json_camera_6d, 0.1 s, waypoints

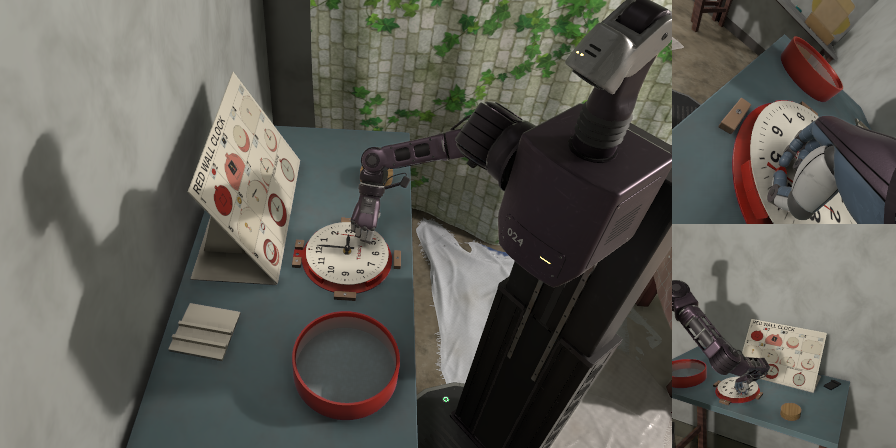R 84 38 1455, -1 70 71, -25 69 -68, 1, tips 14 28 91, 16 47 93, 5 36 62, -8 34 55, -18 33 50. Base. Camera 1092, 1 -70 -72
{"arm": {"position": [0.084, 0.038, 1.455], "rotation": [0.968, 0.186, -0.169, -0.251, 0.690, -0.679], "gripper": 0.001, "thumb": [0.014, 0.028, 0.091], "index": [0.016, 0.047, 0.093], "middle": [0.005, 0.036, 0.062], "ring": [-0.008, 0.034, 0.055], "little": [-0.018, 0.033, 0.050]}, "base": [0.000, 0.000, 0.000]}

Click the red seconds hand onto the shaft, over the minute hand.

{"arm": {"position": [0.084, 0.038, 1.456], "rotation": [0.972, 0.176, -0.159, -0.237, 0.694, -0.680], "gripper": 0.000, "thumb": [0.015, 0.031, 0.089], "index": [0.016, 0.045, 0.091], "middle": [0.005, 0.036, 0.060], "ring": [-0.008, 0.034, 0.053], "little": [-0.018, 0.033, 0.048]}, "base": [0.000, 0.000, 0.000]}
